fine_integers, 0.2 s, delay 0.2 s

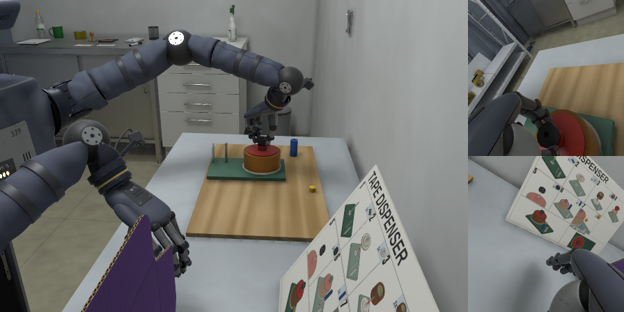R 539 -61 118, 0 0 -100, 100 0 0, 96, tips 15 -12 123, 21 106 124, 4 106 125, -13 107 122, -28 104 102. L 505 521 117, 0 0 -100, 92 -39 0, 28, tips 15 -27 123, 24 -70 125, 6 -69 125, -9 -40 61, -21 -40 55. Base. Camera 918 -534 556, -40 83 -40, 90 43 -1
53893,-6111,11806,-22211,-22209,7,9600,1494,-1204,12306,2111,10564,12424,395,10632,12533,-1255,10668,12163,-2816,10435,10223,50501,52149,11682,-26138,-17390,69,2777,1520,-2707,12350,2383,-7032,12523,574,-6935,12498,-945,-4018,6099,-2074,-3996,5503,0,0,0

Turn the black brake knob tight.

53897,-6082,11803,-22215,-22213,5,9600,1492,-1200,12307,2112,10562,12425,393,10631,12533,-1256,10666,12164,-2816,10434,10224,50483,52275,11739,-31175,-4215,25,1284,1727,-4292,11951,2283,-5932,12323,574,-6035,12198,-1039,-4117,5652,-2074,-4013,5212,8,-8,5
